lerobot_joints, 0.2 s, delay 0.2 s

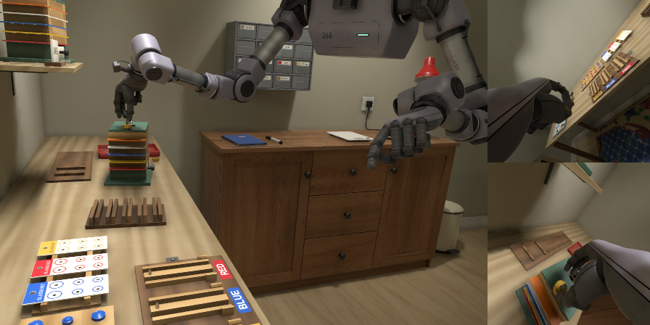R joints 36 6 69 -35 -103 83, 569 -432 217, 2 -3 -100, -8 -100 3, 39, tips 15 19 124, 23 74 125, 5 74 125, -11 40 66, -27 38 59. L joints -15 27 124 2 -48 3, 472 388 221, 43 30 -85, -90 25 -36, 0, tips 32 -78 94, 26 -110 121, 5 -40 64, -11 -38 59, -27 -36 54. Torso joints 613. Base. Camera 1123 659 396, -68 -69 -26, -72 69 5
{"right_j1.pos": 36.1, "right_j2.pos": 6.0, "right_j3.pos": 69.2, "right_j4.pos": -34.6, "right_j5.pos": -102.5, "right_j6.pos": 82.8, "right_grip.pos": 41, "right_thumb_x.pos": 15.2, "right_thumb_y.pos": 19.4, "right_thumb_z.pos": 124.3, "right_index_x.pos": 22.9, "right_index_y.pos": 73.9, "right_index_z.pos": 125.0, "right_middle_x.pos": 5.0, "right_middle_y.pos": 73.8, "right_middle_z.pos": 124.8, "right_ring_x.pos": -11.3, "right_ring_y.pos": 40.4, "right_ring_z.pos": 65.8, "right_little_x.pos": -27.1, "right_little_y.pos": 37.9, "right_little_z.pos": 59.1, "left_j1.pos": -14.9, "left_j2.pos": 27.5, "left_j3.pos": 124.0, "left_j4.pos": 2.2, "left_j5.pos": -47.8, "left_j6.pos": 2.6, "left_grip.pos": 0, "left_thumb_x.pos": 32.4, "left_thumb_y.pos": -78.2, "left_thumb_z.pos": 94.0, "left_index_x.pos": 26.5, "left_index_y.pos": -110.1, "left_index_z.pos": 121.2, "left_middle_x.pos": 5.0, "left_middle_y.pos": -40.1, "left_middle_z.pos": 64.2, "left_ring_x.pos": -11.2, "left_ring_y.pos": -37.7, "left_ring_z.pos": 58.9, "left_little_x.pos": -26.8, "left_little_y.pos": -36.0, "left_little_z.pos": 54.4, "t1.pos": 613.4, "forward.pos": 0.0, "left.pos": 0.0, "turn_left.pos": 0.0}

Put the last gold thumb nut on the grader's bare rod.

{"right_j1.pos": 22.9, "right_j2.pos": 13.0, "right_j3.pos": 91.1, "right_j4.pos": -34.5, "right_j5.pos": -101.9, "right_j6.pos": 80.9, "right_grip.pos": 41, "right_thumb_x.pos": 15.3, "right_thumb_y.pos": 18.8, "right_thumb_z.pos": 124.3, "right_index_x.pos": 22.7, "right_index_y.pos": 74.1, "right_index_z.pos": 125.0, "right_middle_x.pos": 5.0, "right_middle_y.pos": 74.0, "right_middle_z.pos": 124.9, "right_ring_x.pos": -11.5, "right_ring_y.pos": 40.5, "right_ring_z.pos": 65.9, "right_little_x.pos": -27.1, "right_little_y.pos": 37.6, "right_little_z.pos": 59.5, "left_j1.pos": -14.9, "left_j2.pos": 27.3, "left_j3.pos": 124.0, "left_j4.pos": 2.2, "left_j5.pos": -47.9, "left_j6.pos": 2.6, "left_grip.pos": 0, "left_thumb_x.pos": 32.3, "left_thumb_y.pos": -78.2, "left_thumb_z.pos": 94.0, "left_index_x.pos": 26.7, "left_index_y.pos": -109.6, "left_index_z.pos": 121.0, "left_middle_x.pos": 5.0, "left_middle_y.pos": -39.9, "left_middle_z.pos": 65.0, "left_ring_x.pos": -10.8, "left_ring_y.pos": -37.7, "left_ring_z.pos": 58.9, "left_little_x.pos": -26.9, "left_little_y.pos": -36.0, "left_little_z.pos": 54.3, "t1.pos": 613.3, "forward.pos": 0.0, "left.pos": 0.0, "turn_left.pos": 0.0}
